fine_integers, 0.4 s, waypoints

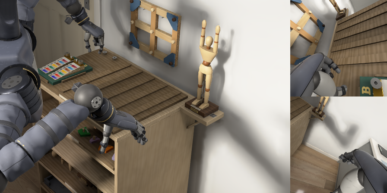R 341 -360 257, 0 0 -100, 94 34 0, 96, tips 15 -12 123, 21 106 124, 4 106 125, -13 107 122, -28 104 102. L 394 555 103, 0 0 -100, -87 49 0, 20, tips 15 -23 124, 15 -71 125, 6 -44 74, -10 -41 66, -21 -39 59. Base. Camera 126 -1453 1109, 21 82 -53, 97 -23 4
34063,-35952,25697,18010,25707,7,9600,1495,-1205,12306,2111,10565,12424,395,10632,12532,-1254,10668,12163,-2815,10435,10223,39420,55510,10264,15830,-27090,10,1993,1502,-2257,12430,1535,-7131,12539,631,-4368,7397,-979,-4073,6575,-2147,-3886,5939,0,0,0

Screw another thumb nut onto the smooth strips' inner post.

34097,-35974,25675,18010,25710,7,9600,1492,-1200,12307,2113,10562,12425,393,10631,12533,-1256,10665,12164,-2816,10434,10224,43142,57490,9661,23348,-21029,3,1984,1517,-2246,12429,1526,-7141,12536,607,-4387,7319,-981,-4077,6544,-2077,-3901,5873,-4,-2,1
